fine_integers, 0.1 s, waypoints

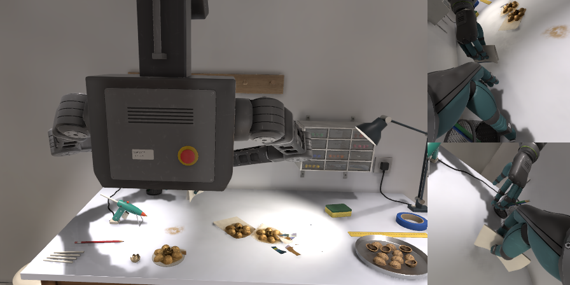R 549 -7 818, 20 12 -97, 39 90 19, 3, tips 16 35 125, 21 54 126, 4 51 125, -13 49 122. L 558 173 835, 1 14 -99, 2 99 14, 96, tips 15 11 123, 21 -102 125, 4 -105 125, -13 -105 121. Base. Camera -762 -145 1395, 97 4 -25, 4 -100 2
54926,-653,81783,6187,28972,2405,279,1595,3473,12456,2116,5371,12568,403,5133,12472,-1297,4857,12181,55840,17315,83456,338,31298,2208,9600,1498,1079,12346,2073,-10245,12530,441,-10497,12497,-1275,-10496,12121,0,0,0

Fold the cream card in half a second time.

54792,-485,82218,7285,28258,3003,0,1510,3787,12371,2087,5042,12486,416,5090,12415,-1265,4714,12118,55823,17288,83438,331,31329,2126,9593,1508,1010,12390,2084,-10442,12521,436,-10477,12500,-1281,-10497,12118,-30,1,-1
